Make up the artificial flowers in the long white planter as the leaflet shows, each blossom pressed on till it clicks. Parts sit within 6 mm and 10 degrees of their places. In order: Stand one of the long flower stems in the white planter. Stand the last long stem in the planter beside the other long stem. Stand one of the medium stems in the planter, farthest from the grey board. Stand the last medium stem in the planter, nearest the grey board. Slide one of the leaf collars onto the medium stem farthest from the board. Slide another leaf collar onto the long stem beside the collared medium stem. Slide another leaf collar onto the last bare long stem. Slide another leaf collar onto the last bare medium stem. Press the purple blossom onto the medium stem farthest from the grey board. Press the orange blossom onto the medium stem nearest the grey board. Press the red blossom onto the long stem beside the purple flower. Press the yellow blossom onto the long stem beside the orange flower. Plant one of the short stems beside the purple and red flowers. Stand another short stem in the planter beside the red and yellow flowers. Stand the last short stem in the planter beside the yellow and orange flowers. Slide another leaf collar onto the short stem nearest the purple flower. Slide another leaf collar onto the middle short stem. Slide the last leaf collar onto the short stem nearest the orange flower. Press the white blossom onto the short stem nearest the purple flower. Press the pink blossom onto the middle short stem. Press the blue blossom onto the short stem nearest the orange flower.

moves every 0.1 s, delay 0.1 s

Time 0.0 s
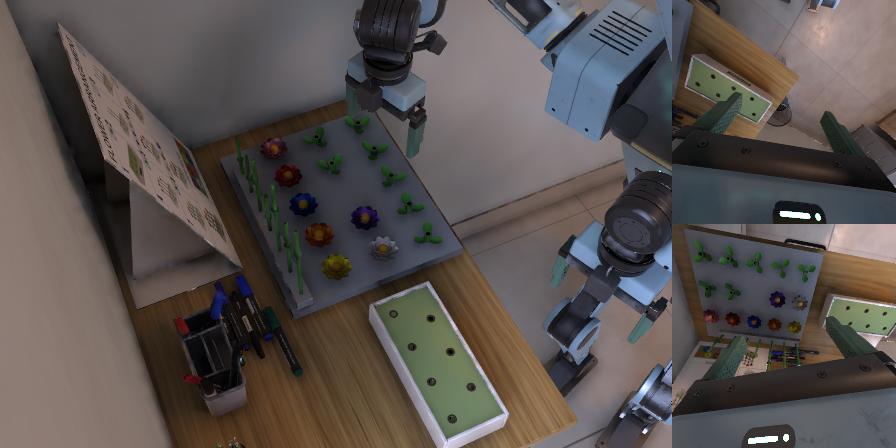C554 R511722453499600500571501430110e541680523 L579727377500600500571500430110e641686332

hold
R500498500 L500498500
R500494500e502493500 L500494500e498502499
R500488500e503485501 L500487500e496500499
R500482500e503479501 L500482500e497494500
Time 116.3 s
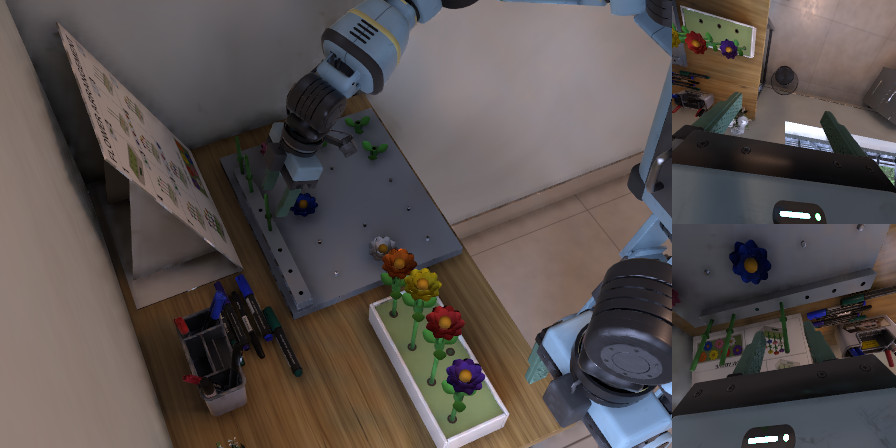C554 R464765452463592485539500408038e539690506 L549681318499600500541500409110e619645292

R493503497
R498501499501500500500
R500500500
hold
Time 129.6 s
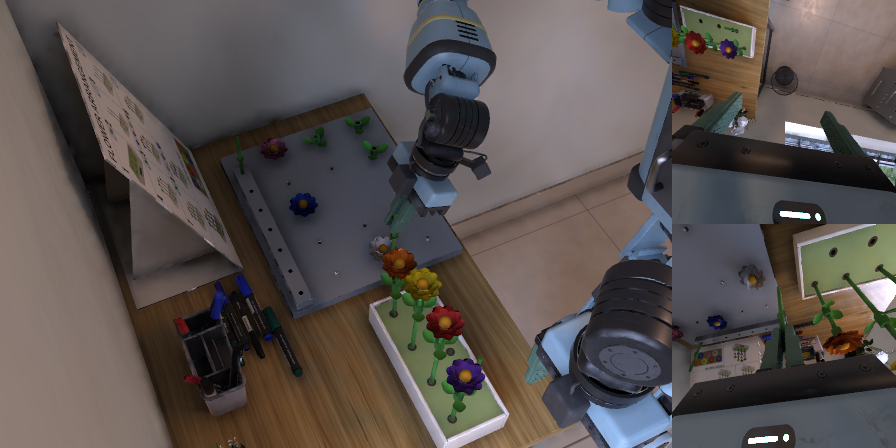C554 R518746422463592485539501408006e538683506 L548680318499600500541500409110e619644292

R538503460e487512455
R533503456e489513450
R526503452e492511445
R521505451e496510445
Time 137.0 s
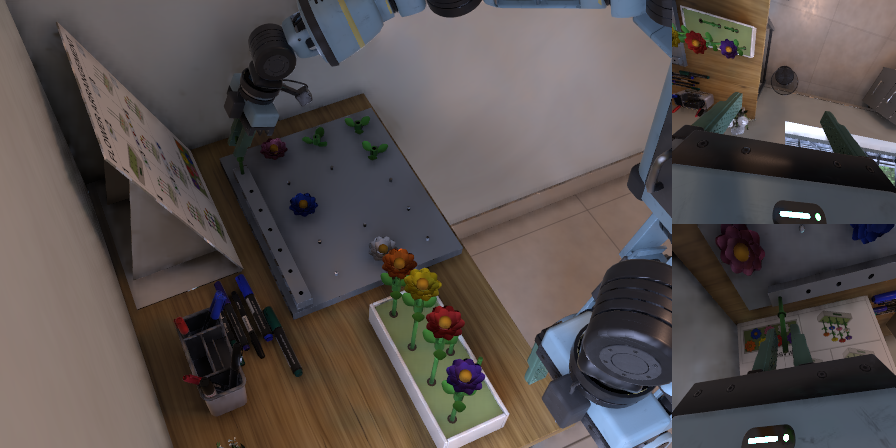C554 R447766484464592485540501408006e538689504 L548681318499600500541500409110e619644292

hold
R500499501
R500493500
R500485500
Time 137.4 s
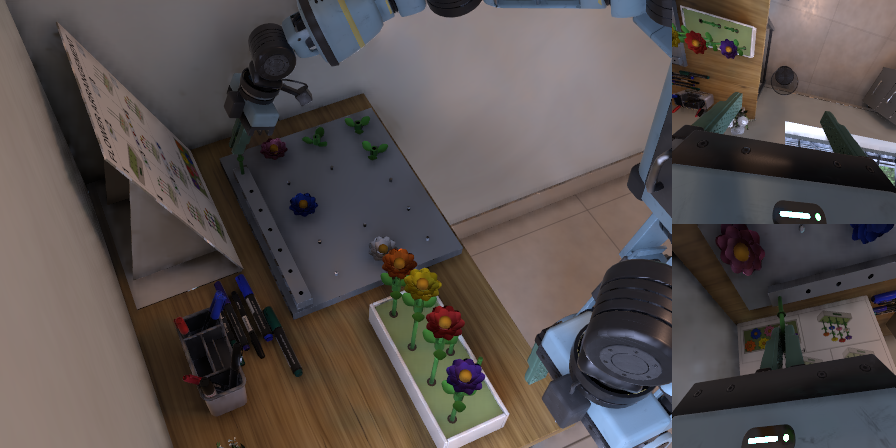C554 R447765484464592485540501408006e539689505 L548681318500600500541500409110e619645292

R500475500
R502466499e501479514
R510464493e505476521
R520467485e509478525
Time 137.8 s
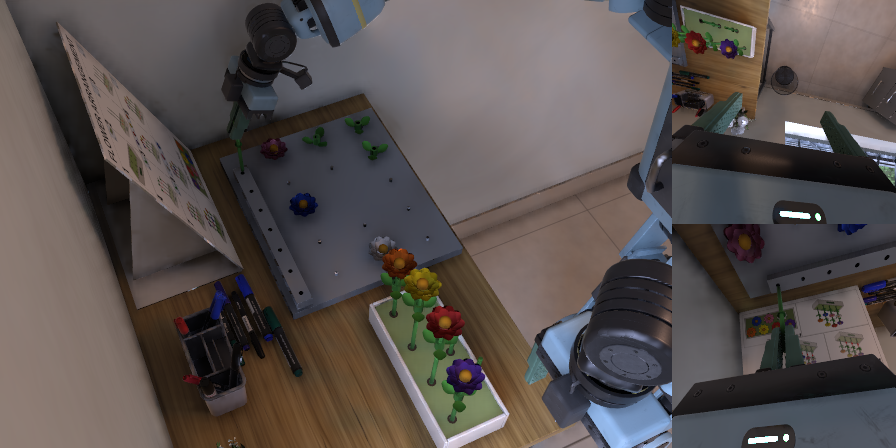C554 R448751483463592485540501408006e540681512 L548680318499600500541500409110e619644292

R530477476500500499500
R537483470
R541492468
R541496467
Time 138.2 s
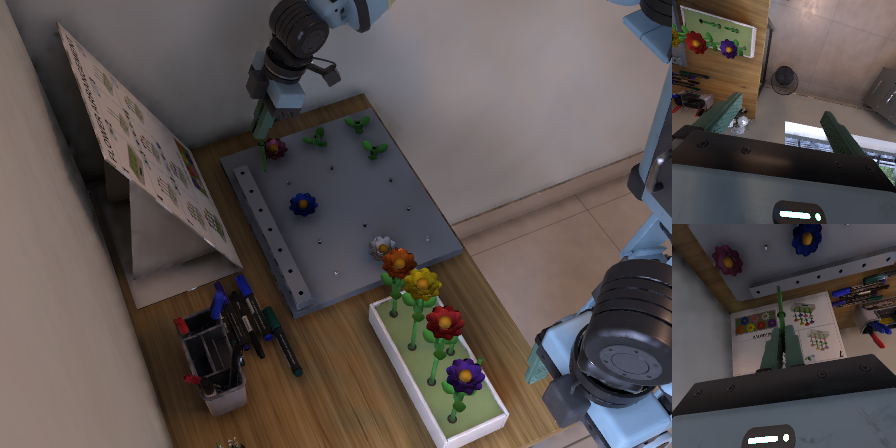C554 R463743471463592485539501408006e545675521 L549680318500600500541500409110e619645292

R541501466
R541503466
R541506466e499499499
R541506466499500499500e497499496
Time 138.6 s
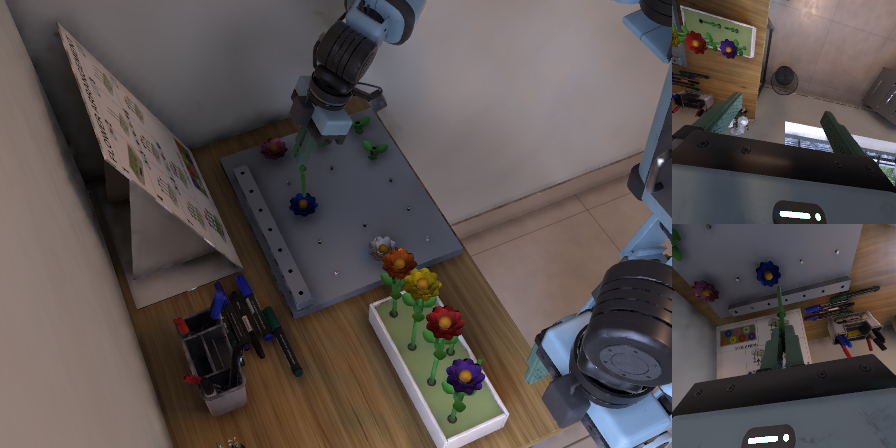C554 R481745455463592485539501408006e546675523 L548681318500600500541500409110e619645292

R541505467e496502494
R541505467e494504491
R541505467e492505487
R541504467e490505484
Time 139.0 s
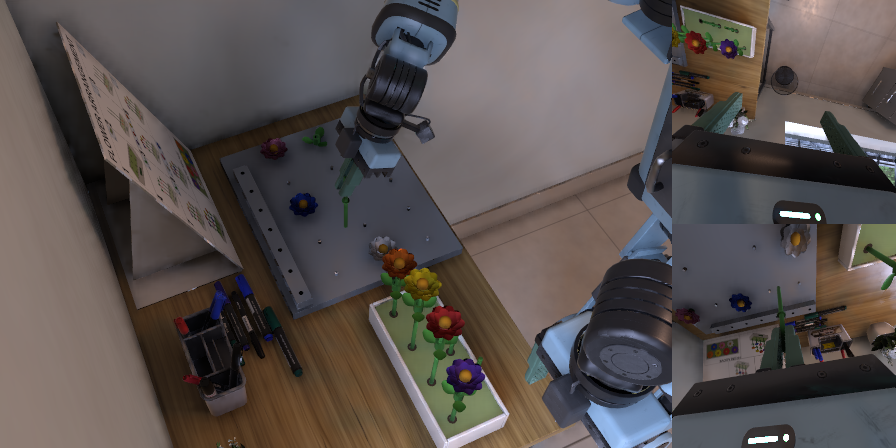C554 R499747441463592485539500408006e544676519 L549681318500600500541500409110e619645292

R541502467
R541503466
R539502464
R537503463
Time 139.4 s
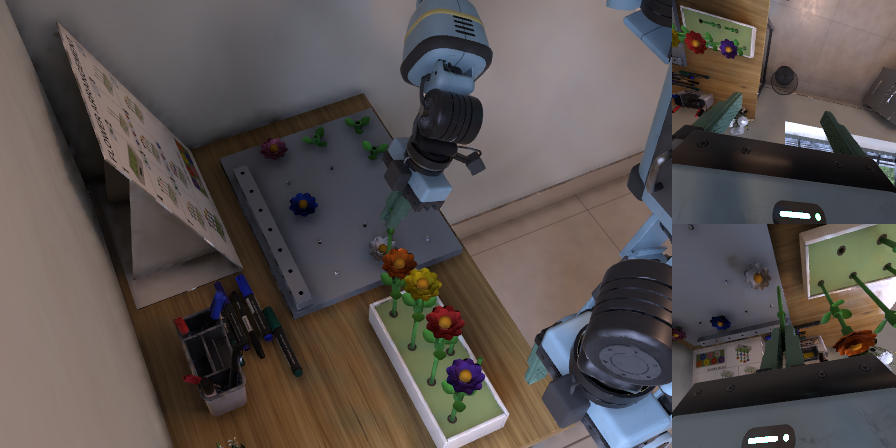C554 R516748425463592485539500408006e538680508 L549680318499600500541500409110e619645292

R532502459e485508457
R526501457e486506452
R518501463e490505458
R511500472e495504469
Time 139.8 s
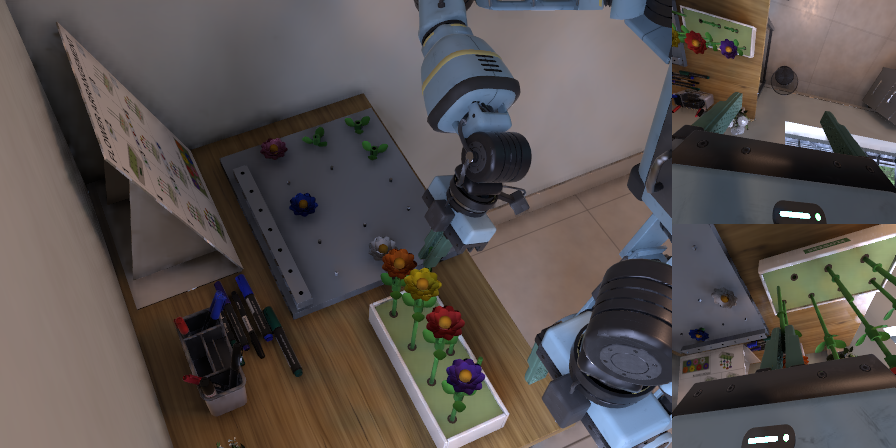C554 R528749407463592485539500408006e532683489 L548681318500600500541500409110e619645292

R504499485
R501499495
hold
hold
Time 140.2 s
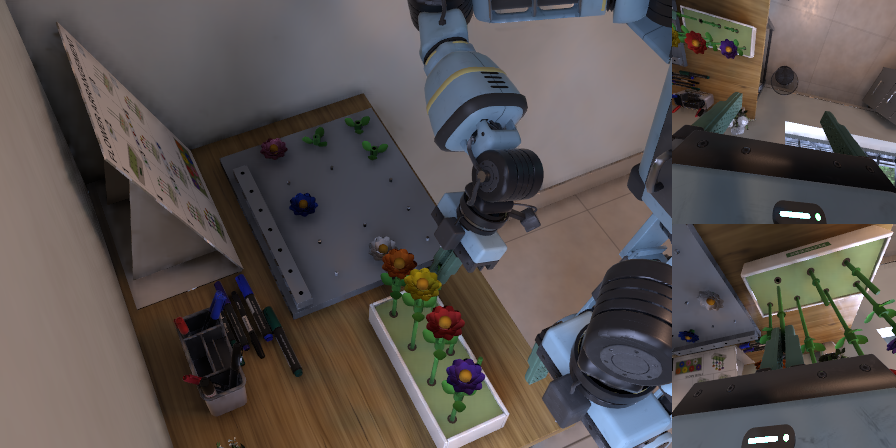C554 R529748403463592484539500408006e532684485 L548681318500600500541500409110e619645292

R500508500
R500516500500499501500
R500519500
R499516500
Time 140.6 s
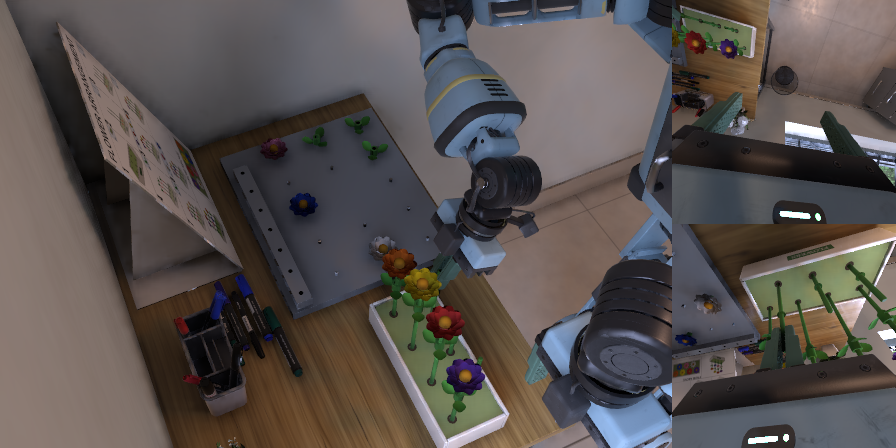C554 R529754403463591484540500408006e532687485 L548681318500600500541500409110e619645292

R500510500
hold
hold
R500509500
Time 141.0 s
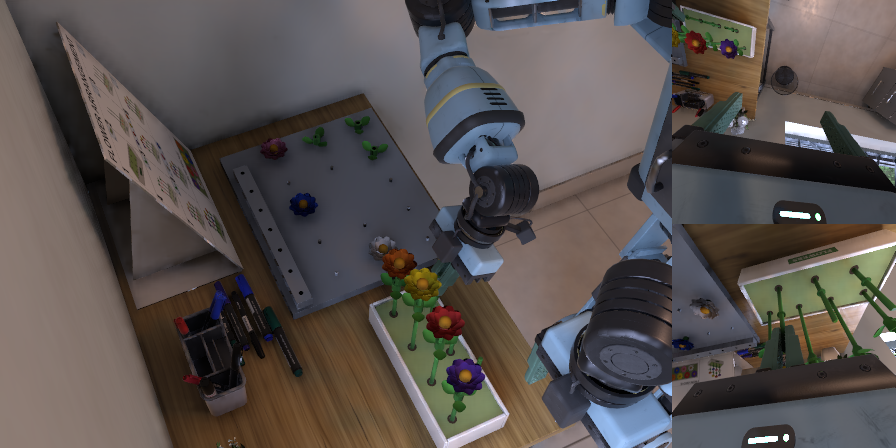C554 R529756403463591484540500408006e533688485 L549680318499600500541500409110e619645292

R500517500
R500517500
R500512500
R500507500
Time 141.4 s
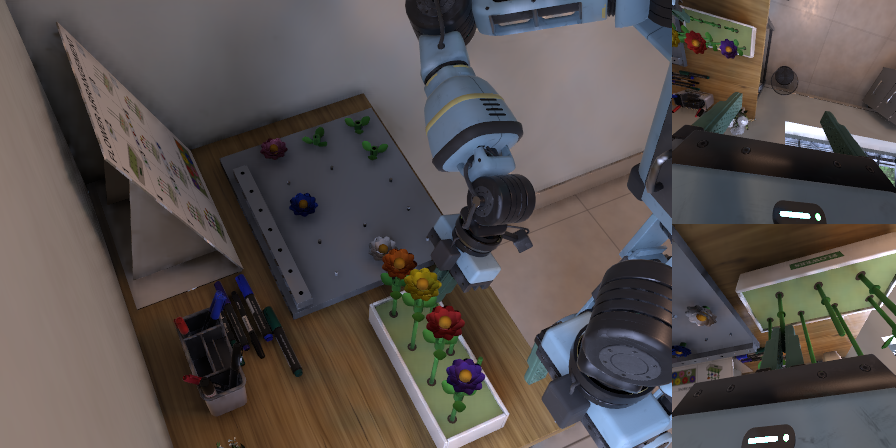C554 R528763403463591484540500408006e534692484 L548681318499600500541500409110e619645292

hold
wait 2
R500500500501500500520
Re499496498
hold
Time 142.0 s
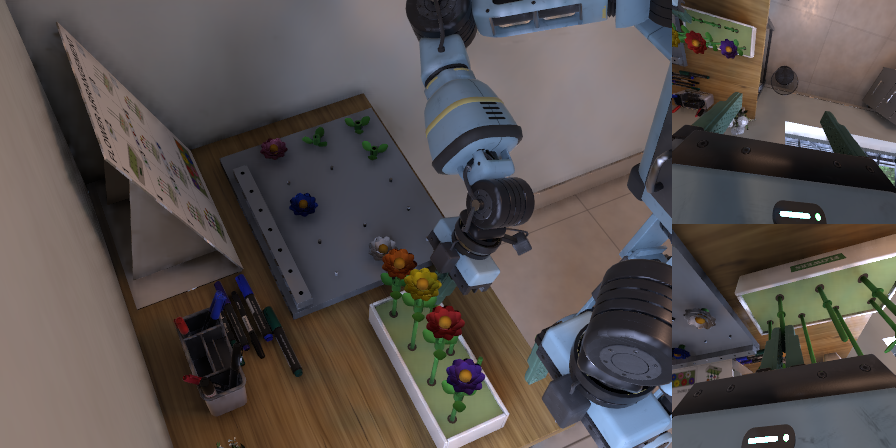C554 R528764403463592485540501408014e533692484 L548681318499600500541500409110e619645292

hold
R506495503
R515485507
R519479516500501500500
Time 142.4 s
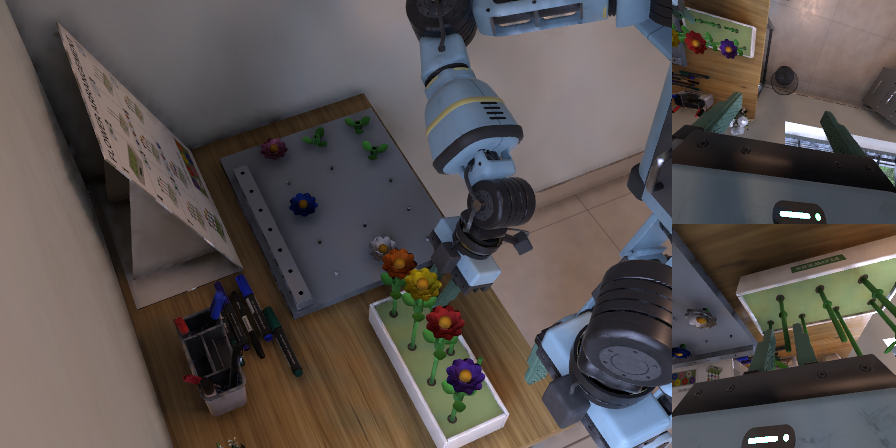C554 R530762404463592485540501408026e533690485 L548681318500600500541500409110e619645292

R517481530
R509488542e506489541
R501497550500501500500e512489551
R493505553e518491556
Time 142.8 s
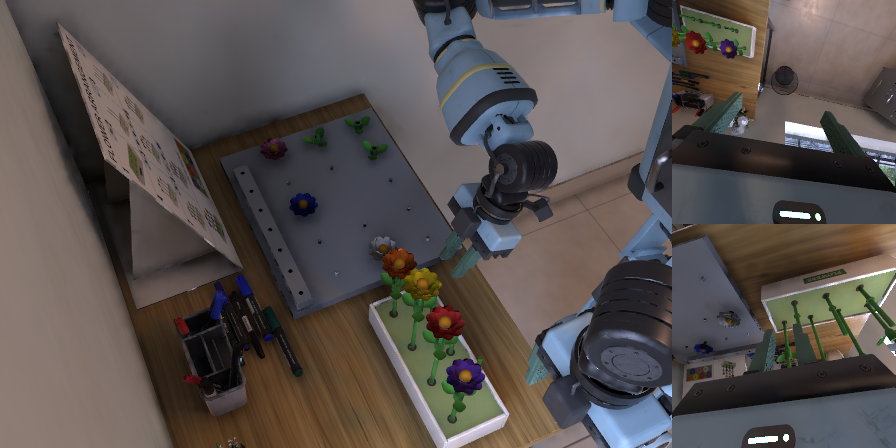C554 R536755418462591485539501408026e536686501 L549681318499600500541501409110e619645292

R488510553500501499500e524491556
R485514551500501499500e527492551
R482515550500501500500e529491545
R480518550500502500500e529491540
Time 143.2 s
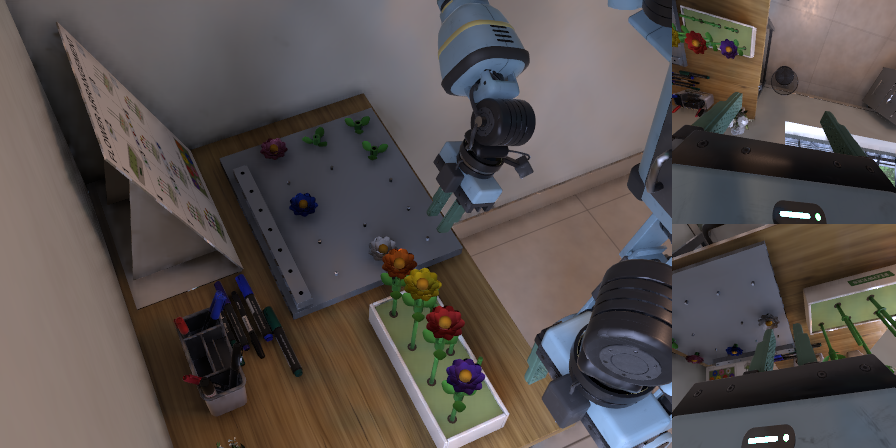C554 R531760442463592486538501407026e548682524 L549680318499600500541500409110e619645292

R480517549
R481517549500501500500
R482516550500502500500
R483515551
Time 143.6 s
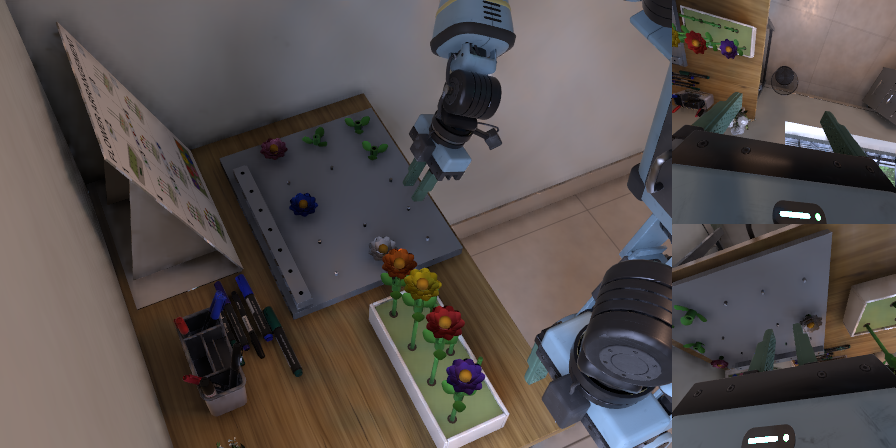C554 R523767464463592486536501407026e561679537 L548681318499600500541500409110e619645292

R483515551
R482515551500501501500
R481516550
R483515544501501500500
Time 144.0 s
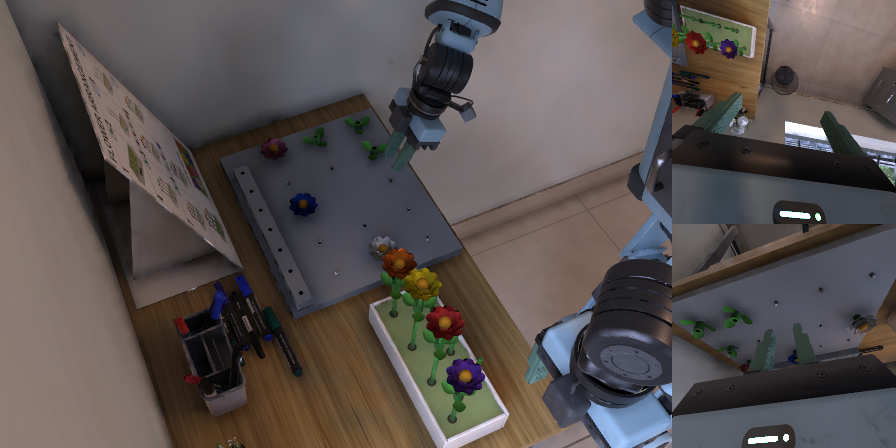C554 R515774486462592487534501406026e570676544 L549680318499600500541500409110e619645292

R486512536
R491507523
R497502510
hold
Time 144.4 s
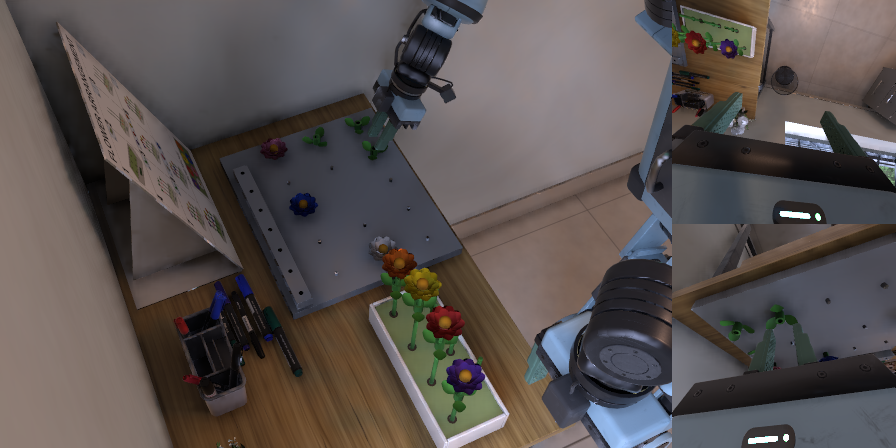C554 R510778500462592488534501406026e572675545 L548681318499600500541500409110e619645292

R500500499
hold
R499504499500501500495
R498511499
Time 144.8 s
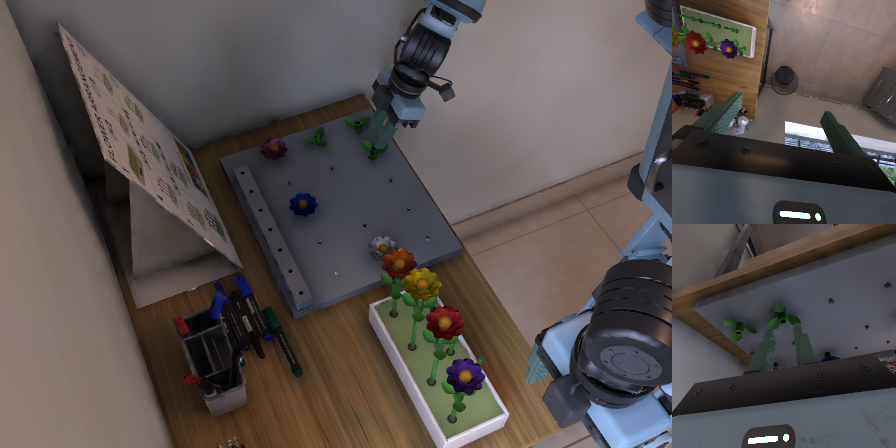C554 R510778500462592488534502406026e571676545 L548681318499600500541500409110e619645292

R498515498
R498513499
R499508499
R500503500
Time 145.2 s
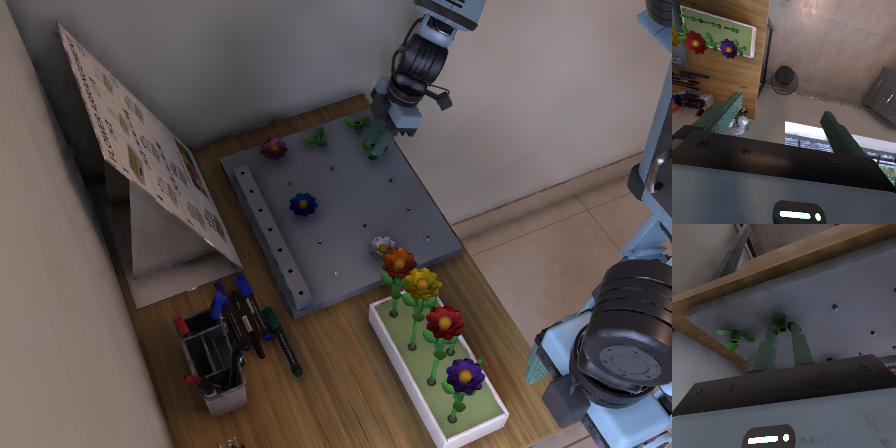C554 R510784499462592488533502406021e568678543 L548681318500600500541500409110e619645292

hold
hold
hold
R500500500499500500479
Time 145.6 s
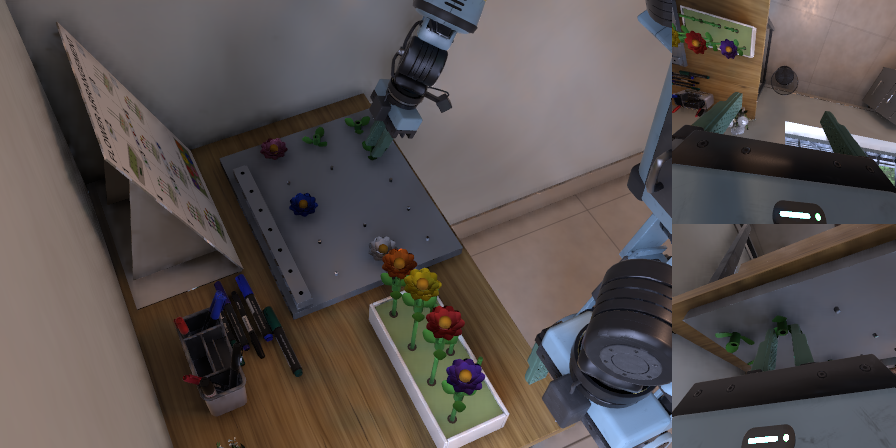C554 R510784499462592488533502406021e568678543 L548681318499600500541500409110e619645292

hold
hold
hold
R500496500
R500489500
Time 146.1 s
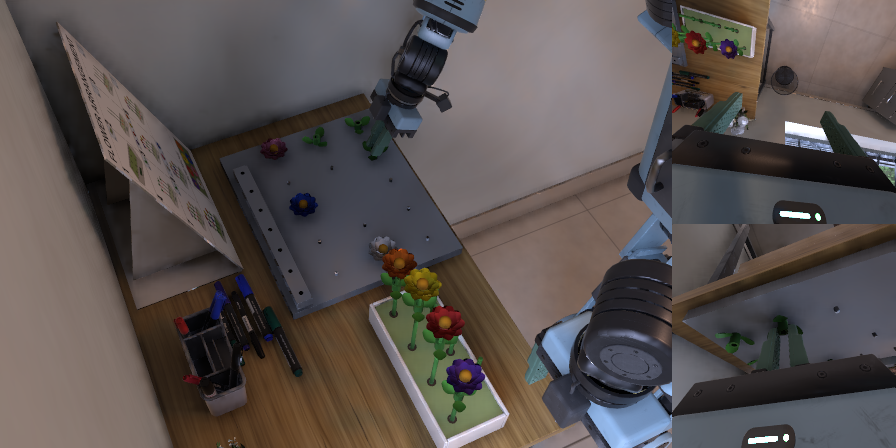C554 R510784499462592488533501406013e569678543 L548681318499600500541500409110e619645292

R501478494
R505467484
R510465471501499500500
R514471460
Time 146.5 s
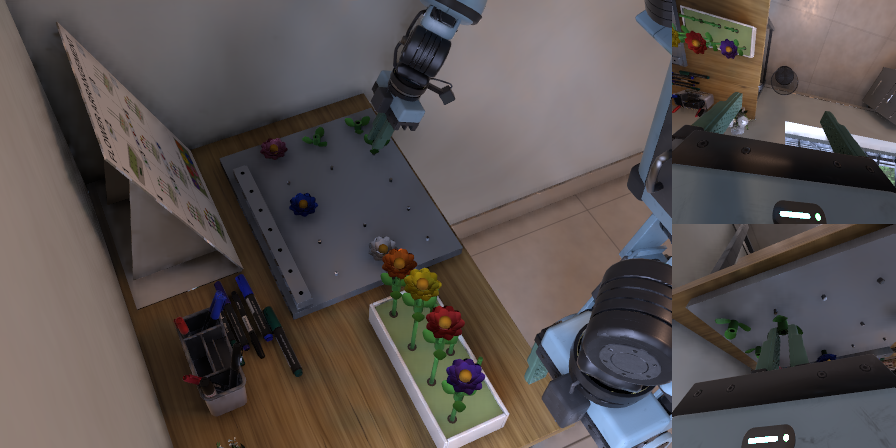C554 R511773494462592488533501406013e572674546 L548680318499600500541500409110e619645292

R516478453500499500500
R517482450
R517485449e474505482
R517487449500499500500
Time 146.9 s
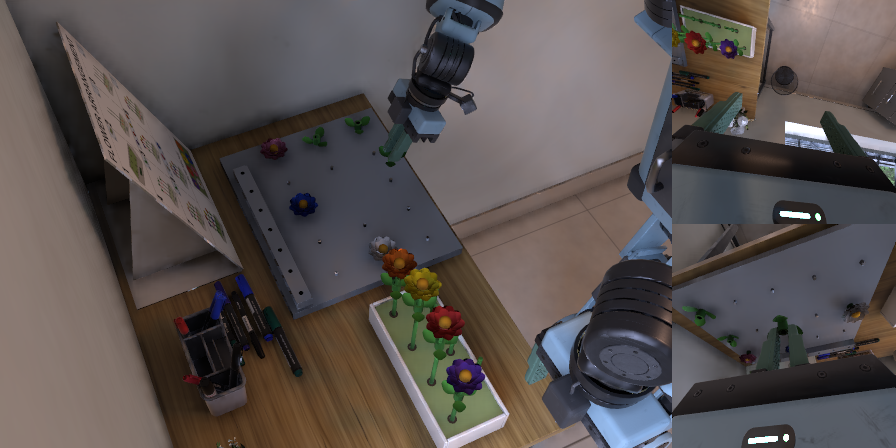C554 R518764474462592487534501406013e565676541 L548681318500600500541500409110e619645292

R517488449
R518490449500499499500
R517489449
R517489449500499499500e467508459
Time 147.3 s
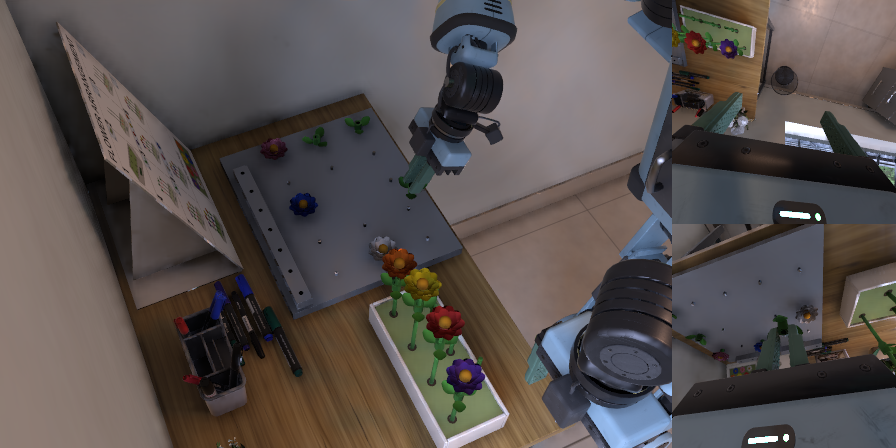C554 R525758451462592487535501406013e551681527 L548680318500600500541500409110e619645292

R517489449500498500500e468506454
R517488449e472506451
R517488449500499500500e475507448
R517488449e478505445
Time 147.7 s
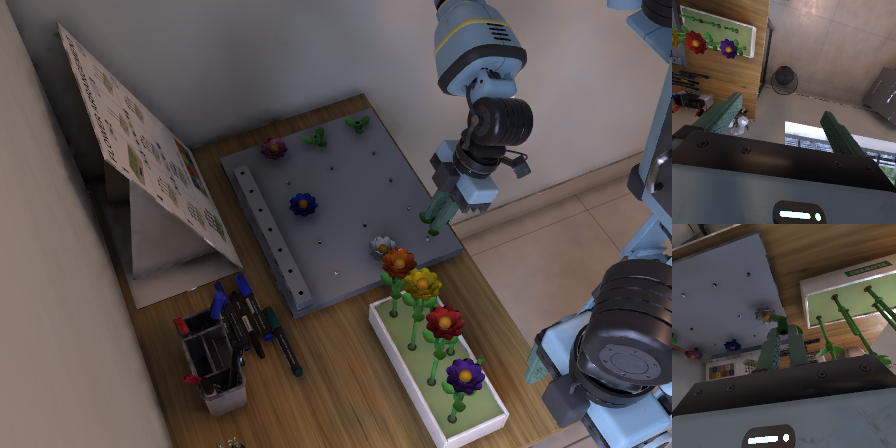C554 R532753428462592486537501407013e538683506 L548680318499600500541500409110e619644292

R518489450500499500500e482505444
R517487449e487503443
R516488449499499500500e492502443
R515489448e496501443
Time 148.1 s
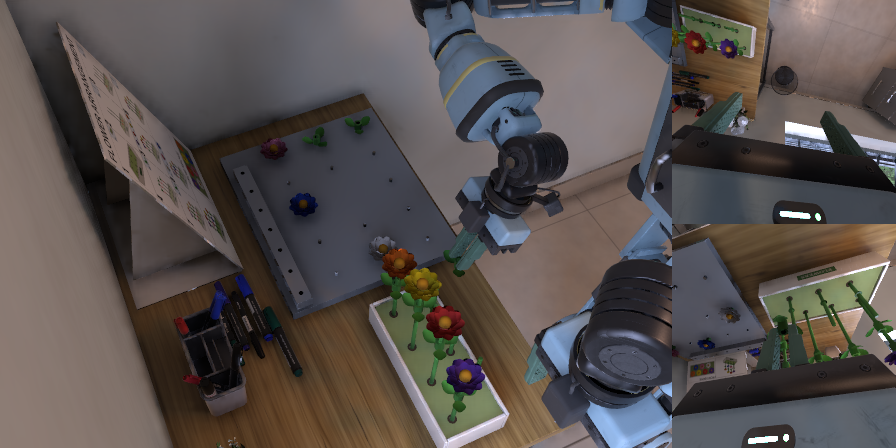C554 R540748405463592485538501407013e531685481 L548681318500600500541500409110e619645292

R512490447500499500500e501500444
R507491446e504499446
R502494451499499500500e506499455
R498498461e506500468
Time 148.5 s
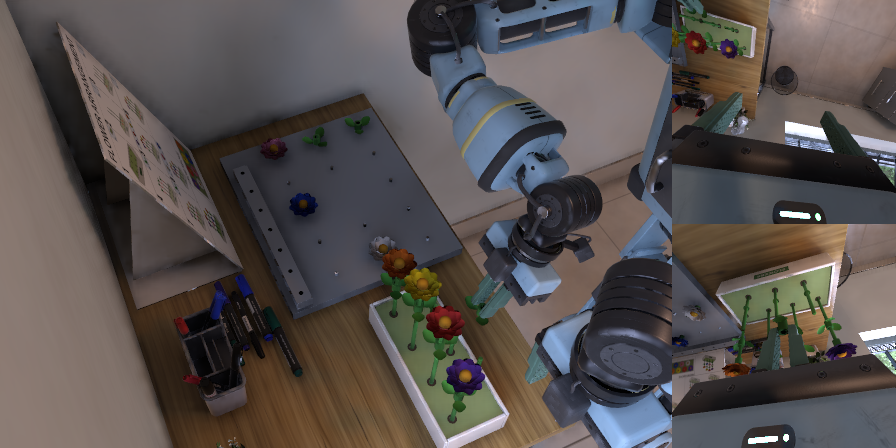C554 R544744382463592485539501408013e532685457 L548680318499600500541500409110e619645292

R495497475
hold
R500501499
hold
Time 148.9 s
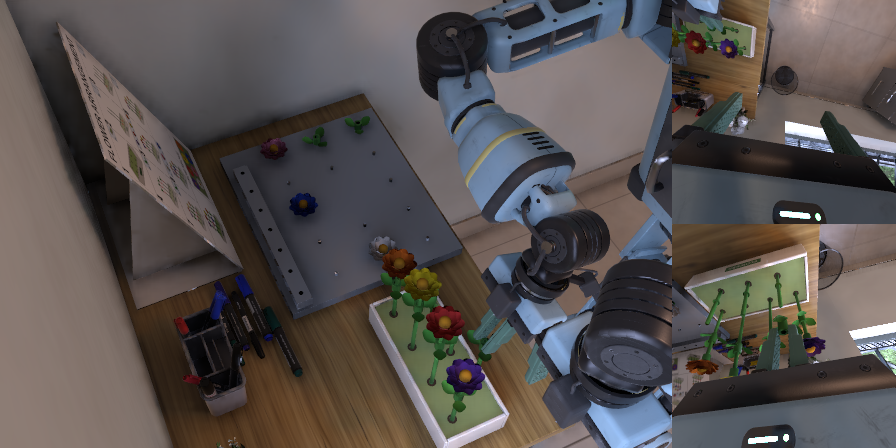C554 R543743373463592484539500408013e534685452 L548681318499600500541500409110e619645292

R500500500
R500506500
R500517500501500500500
R501523500
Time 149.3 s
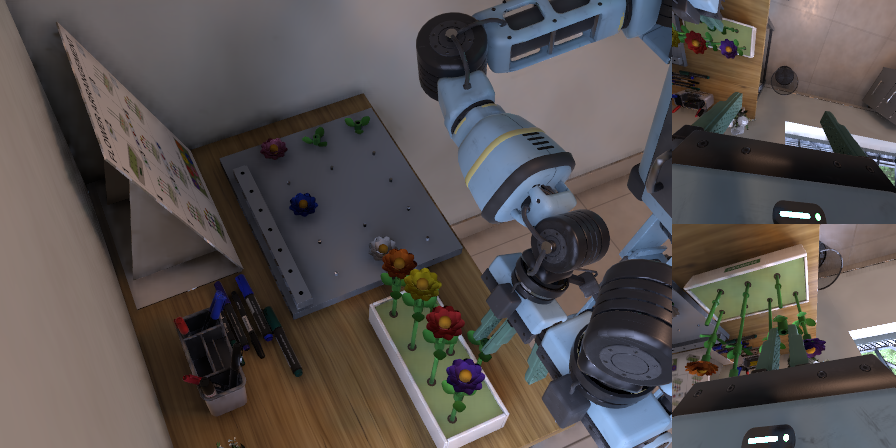C554 R543745373463592484539500408013e534686452 L549680318499600500541500409110e619645292

R501520500
R500513500
R500506500
hold
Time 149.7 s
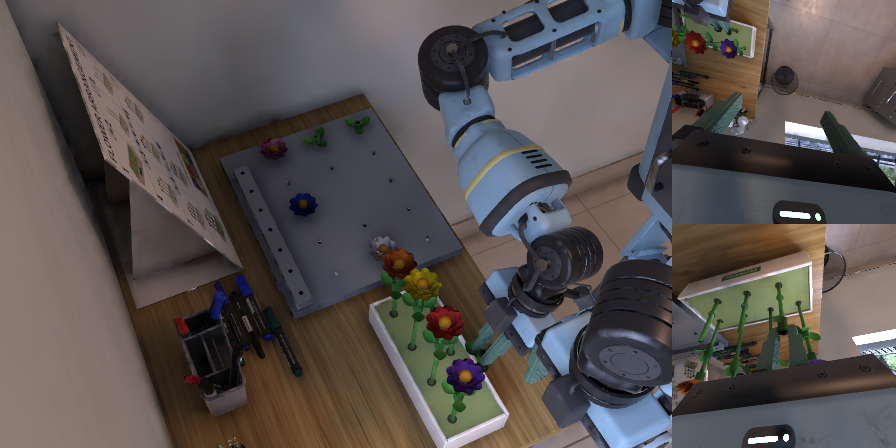C554 R543753373463592485539501408013e535690452 L548681318499600500541500409110e619645292

hold
hold
R499510500
R499521500
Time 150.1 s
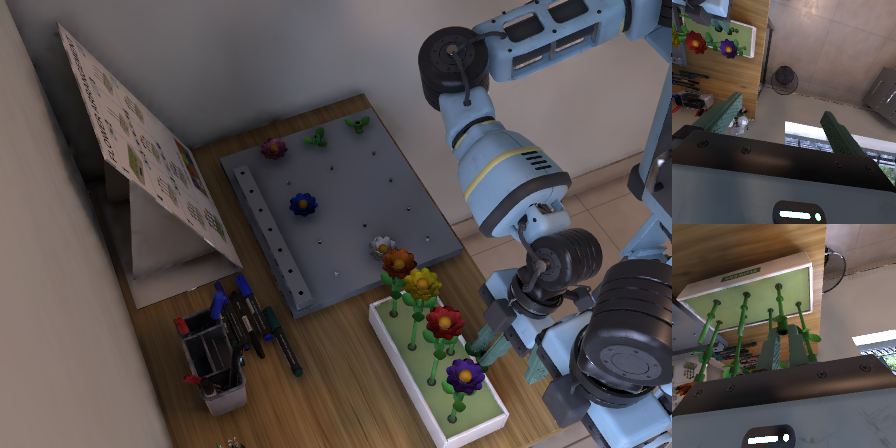C554 R543754373463592485539501408013e535691452 L549680318499600500541500409110e619645292

R500527500e504511499
R500525500
R500519500
R500514501
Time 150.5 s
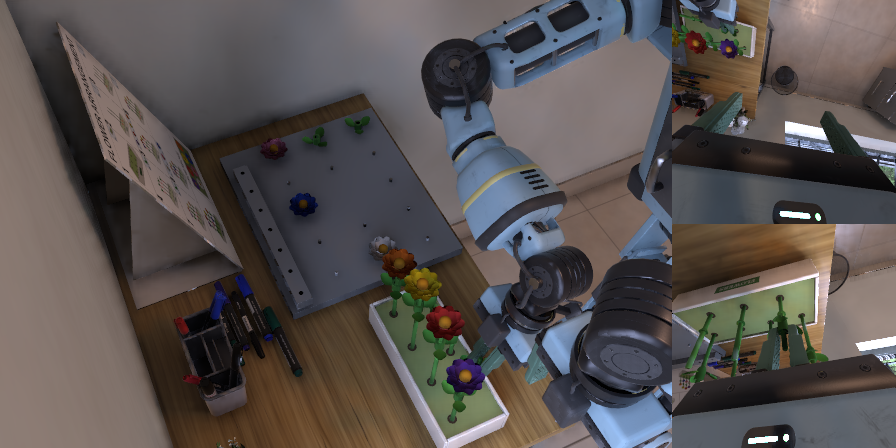C554 R543765373463592485539501408013e537696451 L548681318499600500541500409110e619645292

R500506500
hold
hold
R500500500500500500510
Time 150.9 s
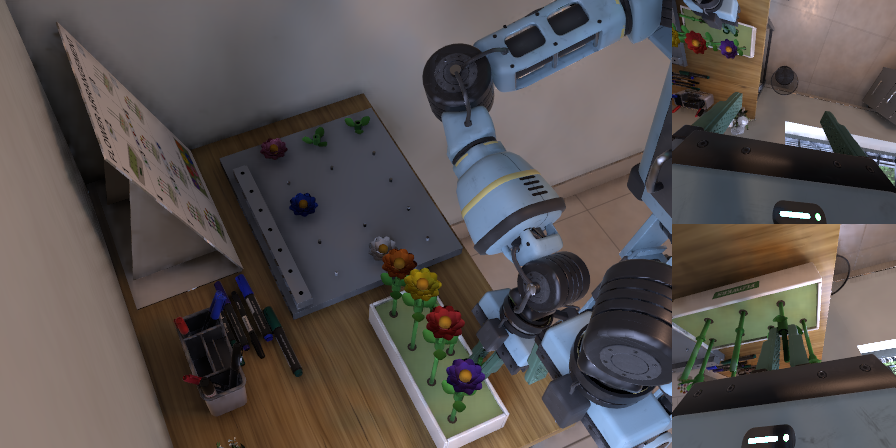C554 R543766373463592485539501408013e537697451 L548681318499600500541500409110e619645292

R500500500500500500508
hold
hold
R506494503
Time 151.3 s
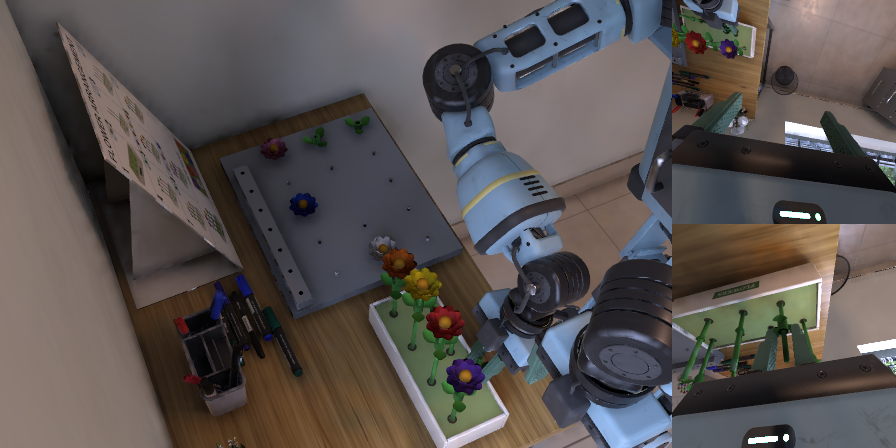C554 R543766373463592485539501408021e537697451 L548681318499600500541500409110e619645292

R517483508
R520476518500502500500
R515477530500505500500e492490517
R504483540500508500500e491491527
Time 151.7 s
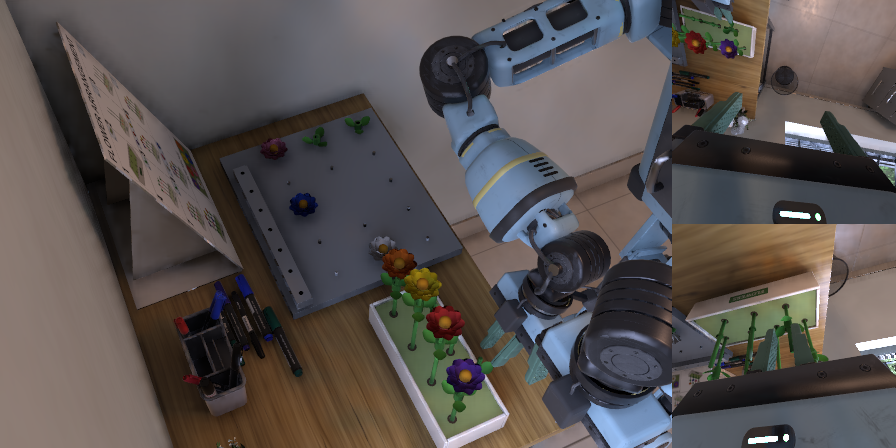C554 R550758381463592486536500407021e535694456 L549681318499600500541501409110e619645292

R491491548501511500500e491494539
R482497552501512499500e493495547
R478501553500512499500e496496551
R475505551500513500500e500496551
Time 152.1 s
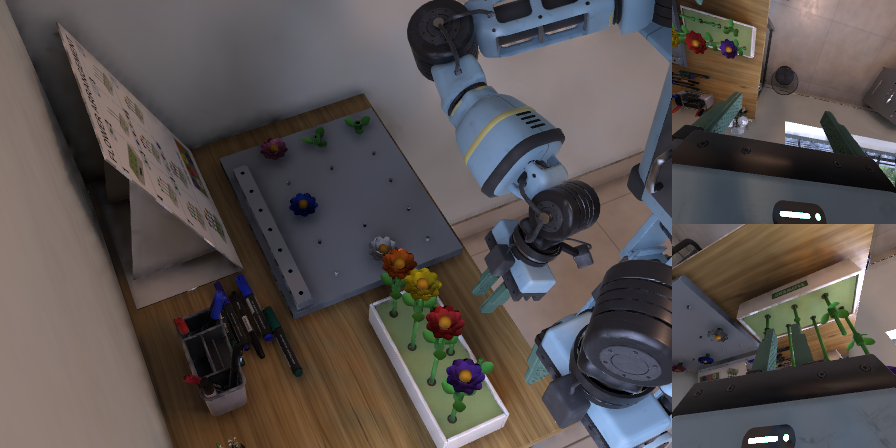C554 R544756403461592492520500402021e533692475 L548681318499600500541500409110e619645292

R473508549501513500500e504496548
R471509547501514500500e507496546
R471512546500515500500e509497543
R470512546500516500500e510496540
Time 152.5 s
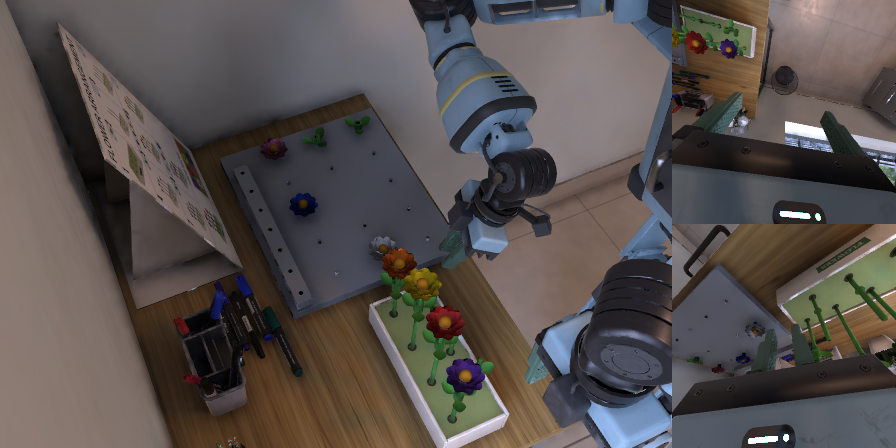C554 R532760424460592500499500400021e536690496 L548681318499600500541500409110e619645292

R469512546500516500500e512496537
R469512545500516500500e513496534
R470512546500517500500e513495530
R472512547501517500500e513495527
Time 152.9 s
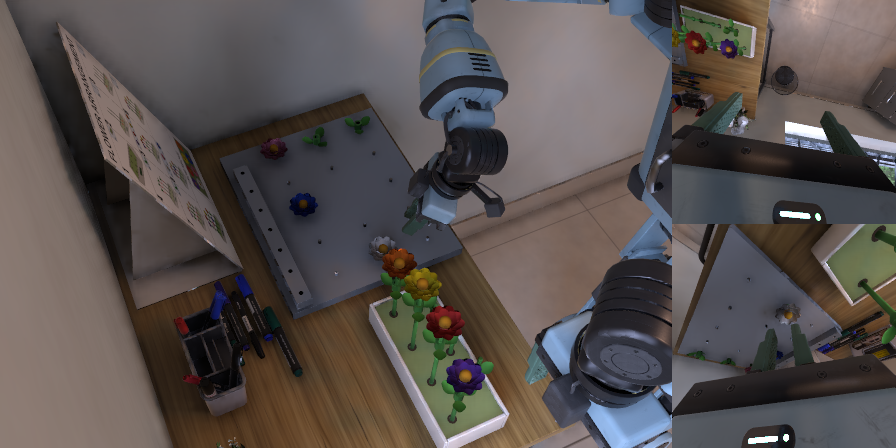C554 R519765445462592510474500403021e541688511 L549680318499600500541500409110e619645292

R472511547501516501500e513495525
R472509547500516501500e513495523
R473509548500516500500e513495521
R472509548500515500500e511495518
